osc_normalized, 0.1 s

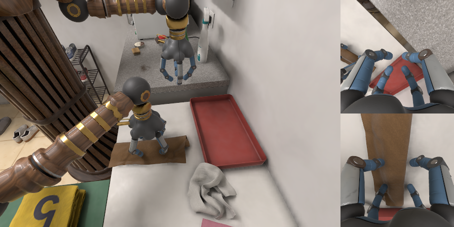R 609 -143 849, 0 0 -100, 34 94 0, 100, tips 0 -60 179, 59 0 179, 0 59 179, -59 0 179. L 643 136 999, 0 0 -100, -42 91 0, 43, tips 0 32 179, 31 0 178, 0 -31 179, -32 0 179. Base. Camera 834 -444 1419, -26 62 -74, 94 33 -5

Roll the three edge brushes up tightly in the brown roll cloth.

[0.000, 0.000, -0.015, 0.000, 0.000, 0.000, -0.02, 0.000, 0.000, 0.000, 0.000, 0.000, 0.000, 0.000, 0.000, 0.000, 0.000, 0.000, 0.000, 0.000, 0.000, 0.000, 0.000, 0.000, 0.000, 0.56, 0.000, 0.000, 0.000, 0.000, 0.000, 0.000, 0.000, 0.000, 0.000, 0.000, 0.000, 0.000, 0.000, 0.000, 0.000]
